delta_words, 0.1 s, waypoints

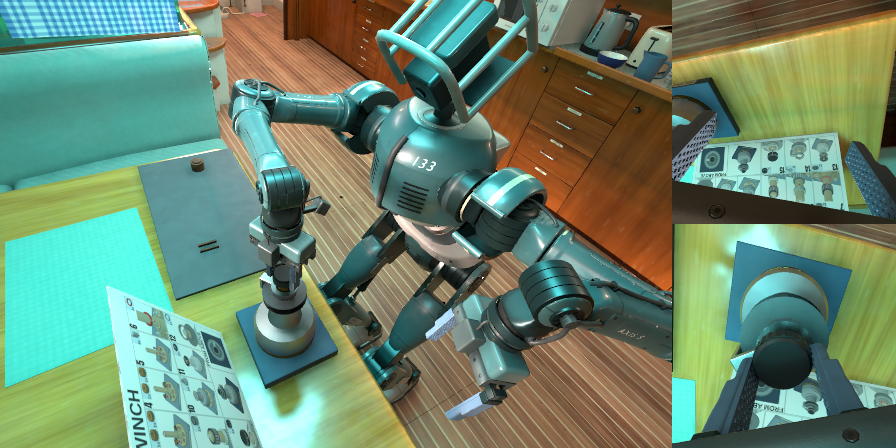R -52 552 436, 0 100 0, 82 0 -57, 45. L 209 519 250, -34 94 -1, 6 1 -100, 110. Base. Camera 772, 6 68 73, 100 -9 0

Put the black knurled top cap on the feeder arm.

R down 4 near 2 cw 1 close 10 L left 1 B500500500
